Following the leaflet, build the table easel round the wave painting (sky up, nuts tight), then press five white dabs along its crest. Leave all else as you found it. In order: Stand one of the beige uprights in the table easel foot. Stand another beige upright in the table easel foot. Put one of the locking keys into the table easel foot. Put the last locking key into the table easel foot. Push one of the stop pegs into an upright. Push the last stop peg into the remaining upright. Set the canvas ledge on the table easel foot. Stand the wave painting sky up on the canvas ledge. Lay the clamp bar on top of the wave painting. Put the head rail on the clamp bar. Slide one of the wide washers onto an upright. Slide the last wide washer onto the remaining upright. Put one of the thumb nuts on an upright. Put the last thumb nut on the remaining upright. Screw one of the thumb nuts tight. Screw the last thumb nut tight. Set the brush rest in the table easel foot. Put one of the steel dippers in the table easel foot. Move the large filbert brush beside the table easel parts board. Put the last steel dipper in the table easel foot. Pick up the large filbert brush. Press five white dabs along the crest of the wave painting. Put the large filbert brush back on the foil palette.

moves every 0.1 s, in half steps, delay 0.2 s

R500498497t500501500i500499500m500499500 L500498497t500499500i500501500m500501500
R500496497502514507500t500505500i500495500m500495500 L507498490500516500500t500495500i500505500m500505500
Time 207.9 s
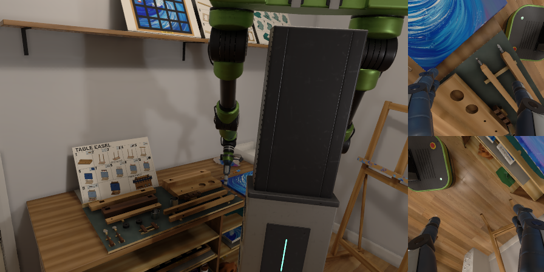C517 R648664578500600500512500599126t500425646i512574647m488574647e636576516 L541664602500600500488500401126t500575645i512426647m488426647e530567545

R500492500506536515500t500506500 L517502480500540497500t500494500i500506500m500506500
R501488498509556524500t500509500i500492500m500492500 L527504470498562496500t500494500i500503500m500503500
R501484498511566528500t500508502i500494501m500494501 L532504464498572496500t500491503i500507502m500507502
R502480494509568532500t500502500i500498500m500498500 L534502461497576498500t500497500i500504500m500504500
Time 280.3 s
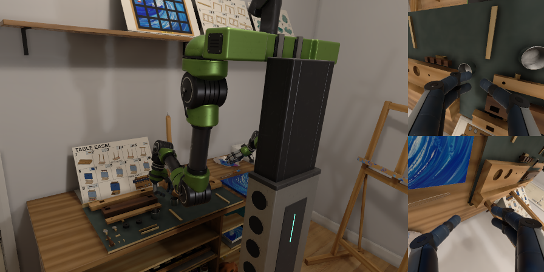C517 R550656644421562501459449424054t500464646i512535647m488535647e589621544 L458668548528594519425534444020t500519645i512482646m488482647e500622476

L417508366487496518500
L417508366487496518500m500499500
L418510365487496518500
L420510363487496518500
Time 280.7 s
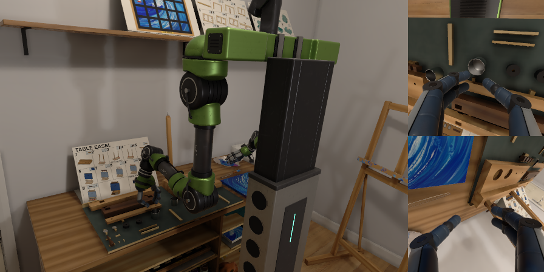C517 R550656644421562501459449424054t500464646i512535647m488535647e589621544 L445669529520597515424525441022t500520646i512481647m488481646e505621468

L420510363487496518500
L421510362487498518500
L422512363486496519500
L424512361486496519500
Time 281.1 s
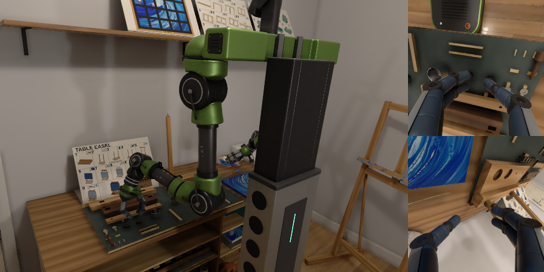C517 R550656644421562501459449424054t500464646i512535647m488535647e589621544 L430671504510599508423512437023t500520646i512481647m488481646e511621466

L428510369484496518500
L449506405488498513500
L472502447
hold
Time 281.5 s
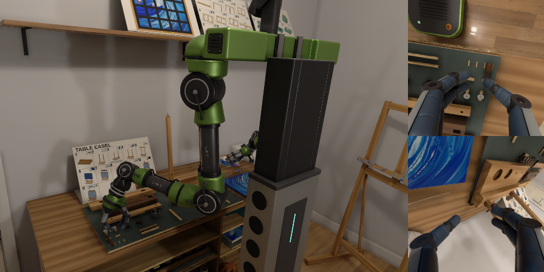C517 R550656644422562501459449424054t500464646i512535647m488535647e589621544 L419672485501600501424502435023t500520646i512481647m488481646e514621469

hold
hold
hold
hold
hold
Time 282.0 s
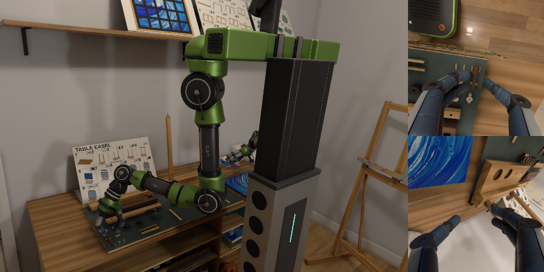C517 R550656644422562501459449424054t500464646i512535647m488535647e589621544 L418672483500600500424500435023t500520646i512481647m488481646e514621469

L500502500
hold
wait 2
L500532500
L502562501
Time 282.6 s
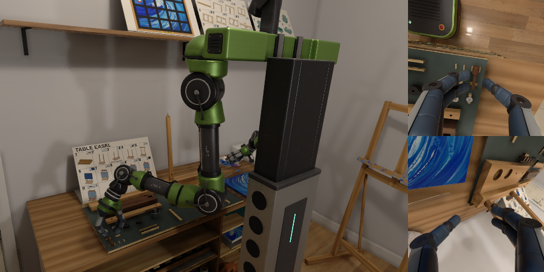C517 R550656644422562501459449424054t500464646i512535647m488535647e589621544 L418673483500600500424500435023t500520646i512481647m488481646e514621469

L502574501
L500562500502500501500
L500536500
hold
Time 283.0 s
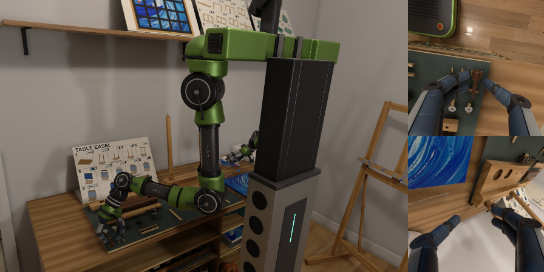C517 R550656644422562501459449424054t500464646i512535647m488535647e589621544 L418684484500600500424500435023t500520646i512481647m488481646e513621469

hold
Lt500496500i500504500m500504500
L501504498t500495500i500505500
Lm500505500
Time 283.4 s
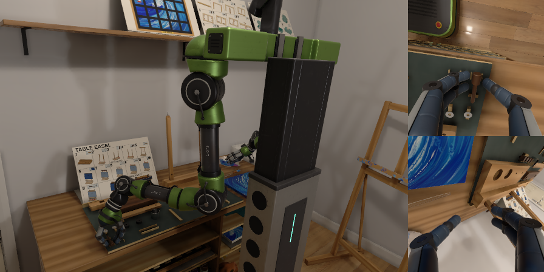C517 R550656644421562501459449424054t500464646i512535647m488535647e589621544 L418684484499600500424500435022t500520645i512481646m488481646e513621469

Lt500495500i500505500m500505500
Lt500495500i500499500m500505500
Lt500499500m500505500
Lt500501500i500499500m500505500
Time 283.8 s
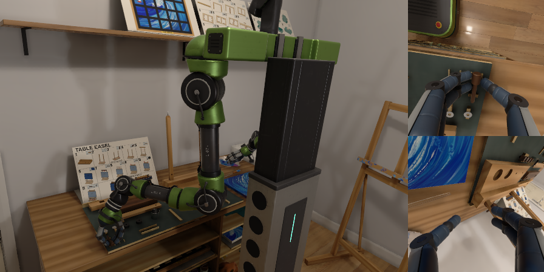C517 R550656644421562501459449424054t500464646i512535647m488535647e589621544 L418684484499600500424500435013t500516646i512484647m488487647e513621469

Lt500501500m500505500
Lt500496499i500503499m500501499
Lt500493498i500505499m500502499
Li500504499
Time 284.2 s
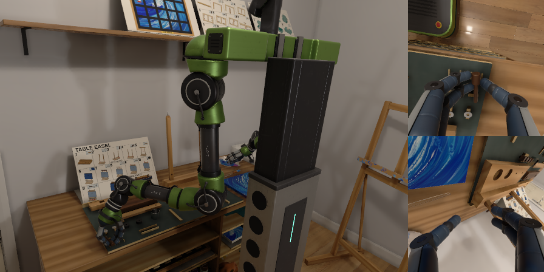C517 R550656644421562501459449424054t500464646i512535647m488535647e589621544 L418684484499600500424500435012t500516645i512484646m488490647e513621469

Lm500502499
L503500500i500504499m500503499
L503488500t500494498i500505499
L503478500t500493497i500505498m500505498
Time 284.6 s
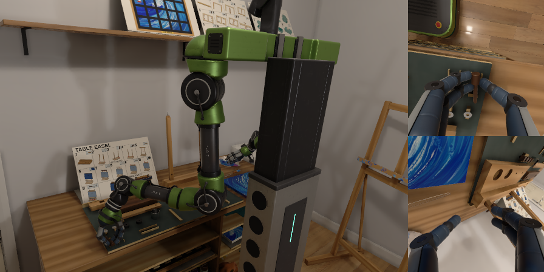C517 R550656644422562501459449424054t500464646i512535647m488535647e589621544 L418684484499600500424500435011t500514645i512484646m488490646e513621469

L502476497
Lt500492497i500507498m500506497
hold
hold
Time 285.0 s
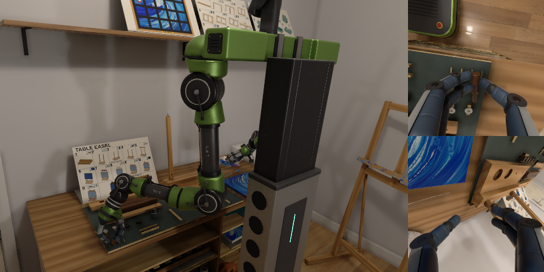C517 R550656644422562501459449424054t500464646i512535647m488535647e589621544 L418681484500600500424500435010t500513645i512484646m488489646e514621469

hold
L504470508504500495500
L512444524507498490500
L530440560514500481500
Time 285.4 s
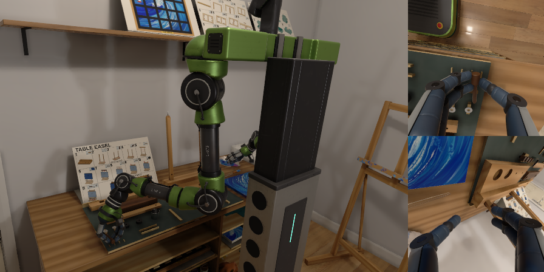C517 R550656644422562501459449424054t500464646i512535647m488535647e589621544 L418680484500600501424501435009t500513645i512484647m488489646e514621469

L550458597517500473500
L563478624521502468500
L570486634523502469500
L573488636523502469500
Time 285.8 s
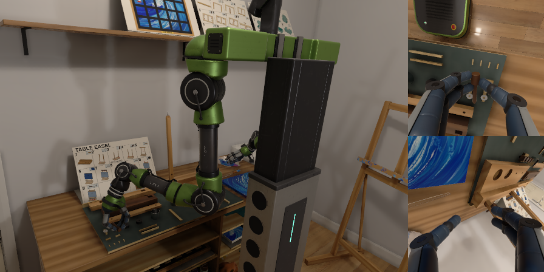C517 R550656644422562501459449424054t500464646i512535647m488535647e589621544 L425672497512599509425515436009t500513645i512484647m488489646e510621469

L576488636521502471500
L576486636521502471500
L575486638521502471500
L576486636521502471500
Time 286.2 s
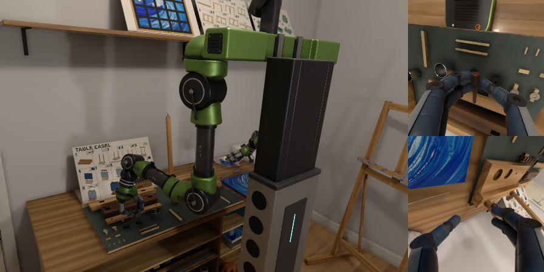C517 R550656644422562501459449424054t500464646i512535647m488535647e589621544 L437670520528594520428534440009t500513645i512484647m488489646e505622471

L578486637521502471500
L579486636519502471500
L580486634519502471500
L580484634519502471500
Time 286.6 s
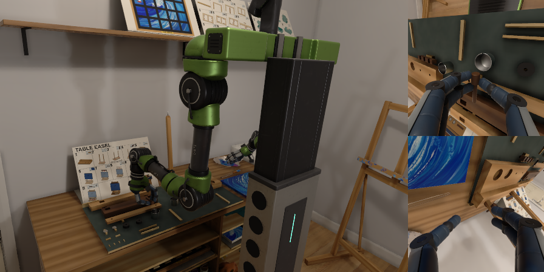C517 R550656644422562501459449424054t500464646i512535647m488535647e589621544 L452668546544584530435553446009t500513645i512484647m488489646e498622476

L580484634519502471500t500494498i500508497
L580484634519502471500
L577484634519500471500
L569486636519498467500
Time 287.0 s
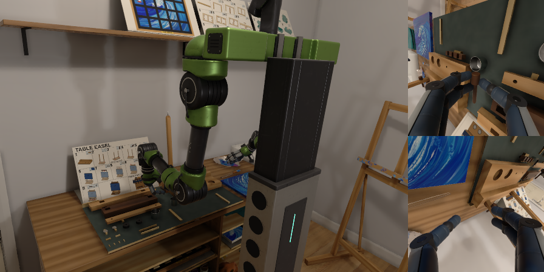C517 R550656644422562501459449424054t500464646i512535647m488535647e589621544 L464665566556575537443566452009t500513645i512485646m488490646e493621484

L553488634521498465500
L524494612515498474500
L495500584511498486500
L484502548
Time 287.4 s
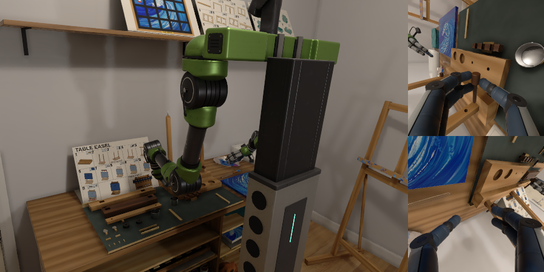C517 R550656644422562501459449424054t500464646i512535647m488535647e589621544 L474663588568560543456580459009t500513645i512485646m488490646e487617497

hold
hold
hold
hold
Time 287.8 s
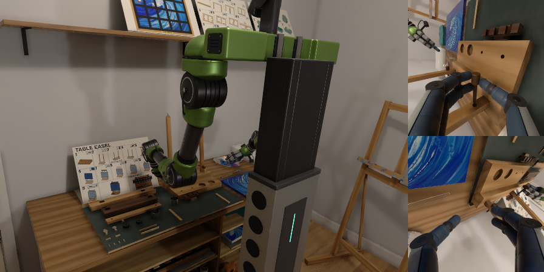C517 R550656644422562501459449424054t500464646i512535647m488535647e589621544 L472663595569557545458582461009t500513645i512485646m488490646e484616501

hold
L499500502498498499500
L496500505497498498500
L495500506
L494500508497500498500
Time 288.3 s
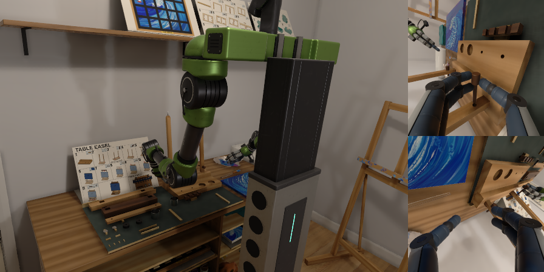C517 R550656644422562501459449424054t500464646i512535647m488535647e589621544 L471664595568557545459582460009t500513645i512485646m488490646e484615502

L491500508
L491500508
L491500508
L493500510
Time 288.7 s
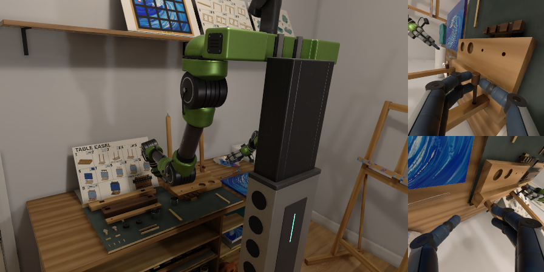C517 R550656644422562501459449424054t500464646i512535647m488535647e589621544 L470664597569557544460581458009t500513645i512485646m488490646e483614505

L494500508
L492500507
L492500507
L491500508
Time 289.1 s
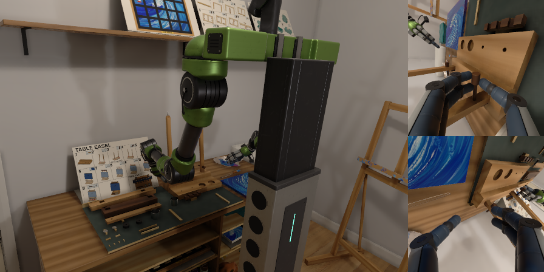C517 R550656644422562501459449424054t500464646i512535647m488535647e589621544 L469664598569557544460581458009t500513645i512485646m488490646e481613506

L494500508
hold
hold
hold
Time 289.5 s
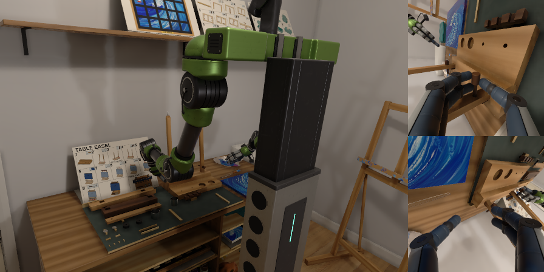C517 R550656644422562501459449424054t500464646i512535647m488535647e589621544 L468664600569557544460581458009t500514645i512485646m488490646e480612508

hold
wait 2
L500498497
hold
hold
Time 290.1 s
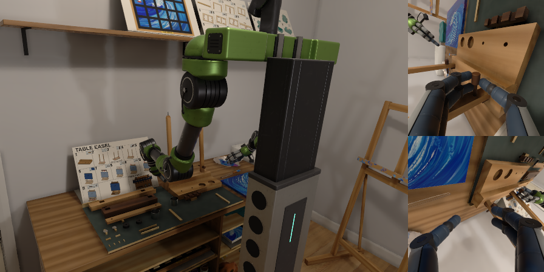C517 R550656644422562501459449424054t500464646i512535647m488535647e589621544 L468664600569557544460581458009t500514645i512485646m488490646e480612508

Lt500497499i500504498m500503499
Lt500501500i500501500m500501500
Lt500501500i500498500m500498500
Lt500502500i500497500m500497500
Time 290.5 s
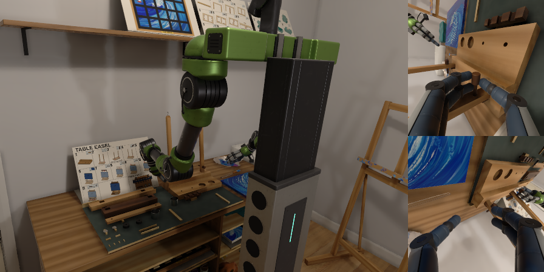C517 R550656644422562501459449424054t500464646i512535647m488535647e589621544 L468664600569557544460581458011t500515645i512485646m488489646e480612508

Lt500502500i500496500m500497500
Lt500502500
Lt500502500i500500501m500496500
Lt500502500i500501500m500496500
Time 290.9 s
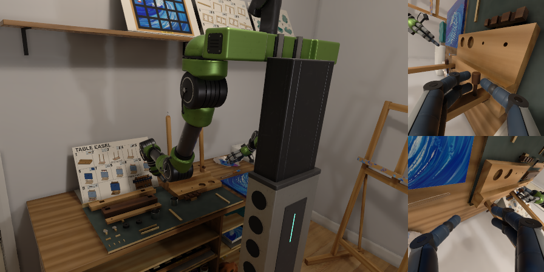C517 R550656644422562501459449424054t500464646i512535647m488535647e589621544 L468664600569557544460581458016t500517645i512481646m488487646e480612508

Lt500504500i500499500m500494500
hold
hold
hold
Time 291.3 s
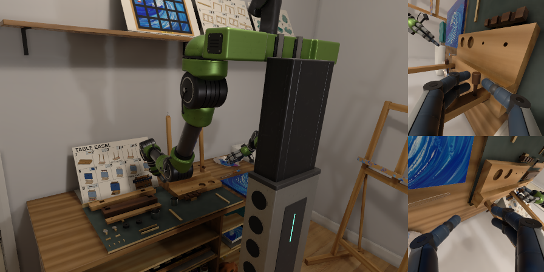C517 R550656644422562501459449424054t500464646i512535647m488535647e589621544 L468664600569557544460581458022t500520645i512481647m488481646e480612508

L510496487
L524492468
L532494454
L531498448
L519510457
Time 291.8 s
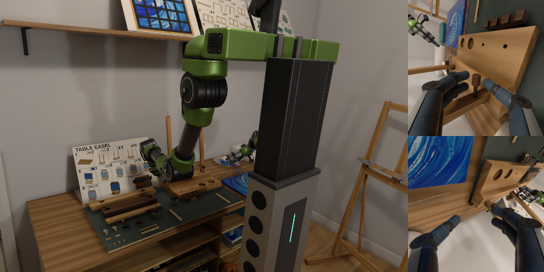C517 R550656644422562501459449424054t500464646i512535647m488535647e589621544 L470664596569557545459581458024t500521645i512480647m488480646e483614504

L504520471
L488522489
L482518504
L481510516
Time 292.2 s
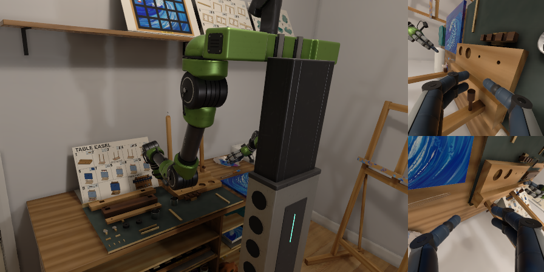C517 R550656644421562501459449424054t500464646i512535647m488535647e589621544 L473666591569557544459581458024t500521645i512480647m488480646e485616499

L482504521
L482502521
L483502520
L486502515
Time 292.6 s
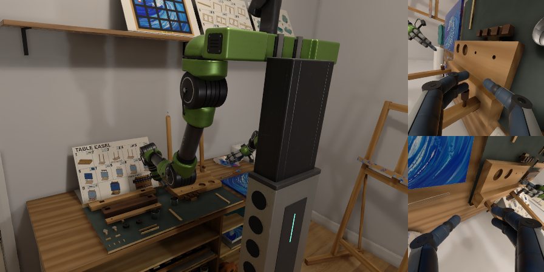C517 R550656644422562501459449424054t500464646i512535647m488535647e589621544 L469668593569557544460582458024t500521645i512480647m488480646e483615503

hold
hold
hold
hold
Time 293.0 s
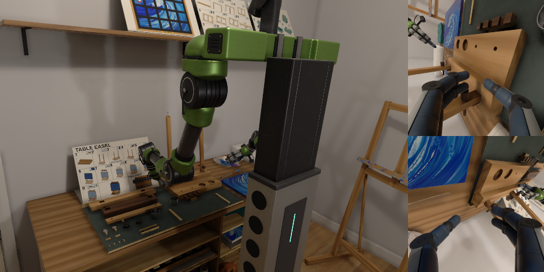C517 R550656644422562501459449424054t500464646i512535647m488535647e589621544 L467668596569557544460581458024t500521645i512480647m488480646e481613505

R515514516496490482500 L509484482
R530530537490480463500 L515470469502494497500t500502501i500498500m500499501
R541540553485472446500 L515470464508478486500t500501500m500499500
R546542556483470442500 L507480470516460472500t500503500i500497500m500497500
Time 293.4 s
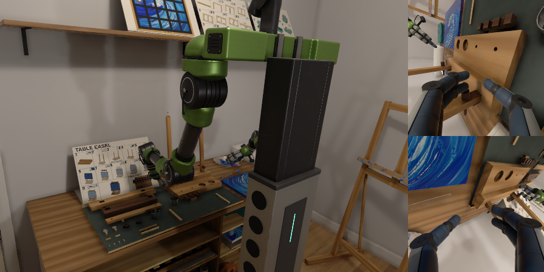C517 R553660647429571494458452423054t500464646i512535647m488535647e589621549 L468665593569556546461582458026t500522646i512479647m488479647e482615503

R544540555484470441500 L499492474519446461500t500502500m500498500
R544538552484470441500 L491496476521440458500t500503500i500498500m500497500
R542536551484470441500 L483498475519438457500
R543534547483472442500 L479498475519438457500t500503500i500497500m500497500
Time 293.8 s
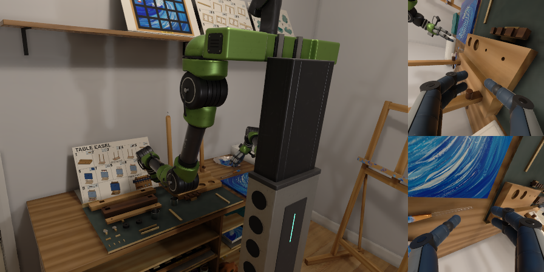C517 R560667655455586478457457421054t500464646i512535647m488535647e587617568 L469663590563540567486590459030t500524645i512477647m488477647e488619491

R531522533489480457500 L473500475521438458500t500502500i500498500
L472502477521436458500t500503500i500497500m500497500
L471502479521436458500
L469502477518436459500t500503500i500497500m500497500
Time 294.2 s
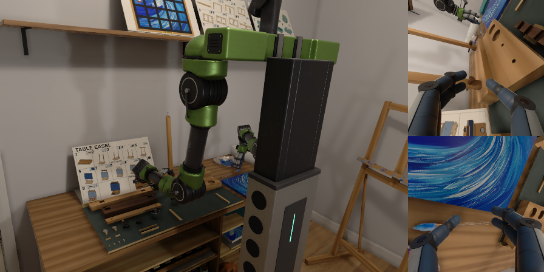C517 R567671662482592467457462418054t500464646i512535647m488535647e583612580 L464663587541519589522593471036t500527646i512475647m488474647e495621480

L468504479518438459500
L465506479517438458500t500502500i500497500m500497500
L463506483518438456500
L463506483517438458500t500503500i500497500m500497500
